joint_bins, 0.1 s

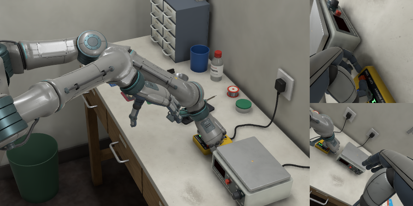R joints 140 28 59 103 86 62 -145, 542 0 319, 0 0 -100, 95 32 0, 93, tips 15 -10 122, 21 103 119, 4 105 123, -13 105 119, -28 101 98. L joints 92 26 53 48 -48 -40 -43, 727 239 16, 19 39 -90, -53 81 24, 1, tips 18 -32 103, 21 -64 105, 7 -32 72, -8 -29 66, -17 -30 57. Torso joints 805. Camera 563 -1080 1148, -1 81 -58, 100 2 0

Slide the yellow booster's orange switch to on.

128 128 128 128 128 128 128 255 128 128 128 128 128 128 128 128 128 128 128 128 128 128 128 128 128 128 128 128 128 128 0 129 129 129 128 127 129 128 128 128 128 128 127 128 128 128 128
